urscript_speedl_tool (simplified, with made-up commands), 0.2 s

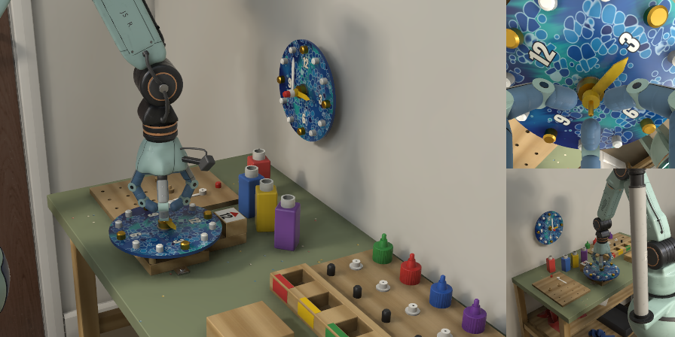R -155 693 1355, 1 100 0, -81 1 -58, 26, tips 0 -21 133, 18 11 132, -18 10 132. Base. Camera 779, 0 41 91, 100 -1 0

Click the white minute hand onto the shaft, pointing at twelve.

speedl(in_tool([-0.008, -0.009, -0.087, 0.00, 0.00, -0.09]), a=5)
rq_move(207)
set_thumb([0.000, 0.000, 0.000])
set_index([0.000, 0.000, 0.000])
set_middle([0.000, 0.000, 0.000])
set_base([0.000, 0.000, 0.00])
